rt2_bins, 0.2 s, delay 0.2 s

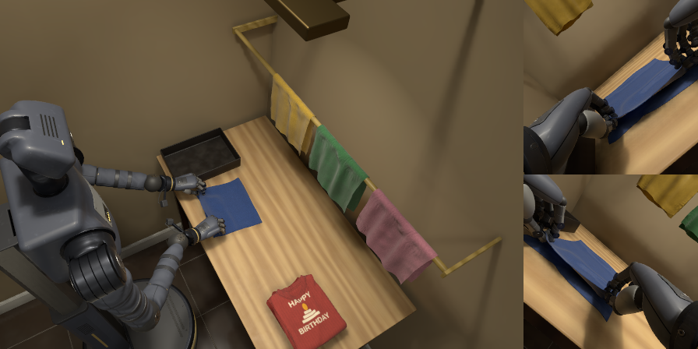R 468 32 829, 45 9 -89, 87 18 46, 0, tips 15 45 121, 21 56 125, 5 56 124, -12 51 122, -27 53 109. L 481 216 830, 45 -11 -88, -86 20 -47, 0, tips 15 -43 123, 21 -56 126, 4 -56 125, -13 -50 122, -28 -52 109. Base. Camera 190 -693 2248, 33 49 -81, 86 -50 4

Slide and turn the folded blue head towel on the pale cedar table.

0 127 129 128 128 128 128 255 128 128 128 128 128 128 128 128 128 128 128 128 128 128 128 127 128 127 128 128 128 255 128 128 128 128 128 128 128 128 128 128 128 128 128 128 128 128 128 128
